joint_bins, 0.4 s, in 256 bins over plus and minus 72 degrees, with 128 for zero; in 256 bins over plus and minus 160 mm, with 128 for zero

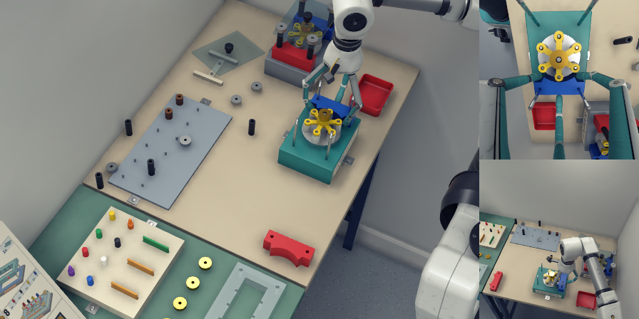R joints 98 79 -84 110 -86 97 -122, 440 -361 75, 0 2 -100, 89 -45 -1, 69, tips 0 -48 199, 41 24 199, -23 14 198. Torso joints 281. Base. Camera 48 793 1439, 29 -53 -80, -85 -52 4

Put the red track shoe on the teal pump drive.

128 128 128 128 128 128 128 139 128 126 129 129 128 128 116 135 128 128 128 128 128
